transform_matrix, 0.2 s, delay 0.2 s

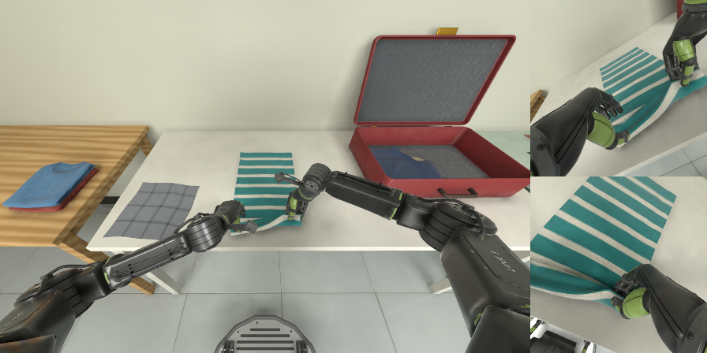R 474 -91 29, -44 20 -87, 89 0 -45, 2, tips 17 41 122, 22 59 125, 4 57 125, -13 54 122, -28 56 109. L 435 82 63, 14 -20 -97, -99 1 -15, 35, tips 15 -22 125, 21 -71 125, 4 -72 125, -13 -73 122, -28 -75 109. Base. Head 0 46. Camera 103 0 625, 69 0 -72, 0 -100 0
right matrix: 0.092 0.891 -0.445 0.474 0.979 0.001 0.205 -0.091 0.183 -0.454 -0.872 0.029; gripper: 0.002; thumb: 0.017 0.041 0.122; index: 0.022 0.059 0.125; middle: 0.004 0.057 0.125; ring: -0.013 0.054 0.122; little: -0.028 0.056 0.109
left matrix: -0.039 -0.989 0.145 0.435 -0.980 0.010 -0.197 0.082 0.193 -0.149 -0.970 0.063; gripper: 0.035; thumb: 0.015 -0.022 0.125; index: 0.021 -0.071 0.125; middle: 0.004 -0.072 0.125; ring: -0.013 -0.073 0.122; little: -0.028 -0.075 0.109
base: 0.000 0.000 0.000
head: 0.001 0.801

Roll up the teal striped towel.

right matrix: 0.093 0.891 -0.445 0.474 0.979 0.001 0.205 -0.091 0.183 -0.455 -0.872 0.029; gripper: 0.000; thumb: 0.020 0.071 0.107; index: 0.020 0.040 0.117; middle: 0.004 0.046 0.120; ring: -0.013 0.053 0.121; little: -0.028 0.054 0.109
left matrix: -0.076 -0.941 0.329 0.415 -0.979 0.008 -0.202 0.081 0.188 -0.337 -0.922 0.048; gripper: 0.039; thumb: 0.015 -0.020 0.125; index: 0.021 -0.073 0.125; middle: 0.004 -0.074 0.125; ring: -0.013 -0.075 0.122; little: -0.028 -0.077 0.109
head: 0.001 0.799
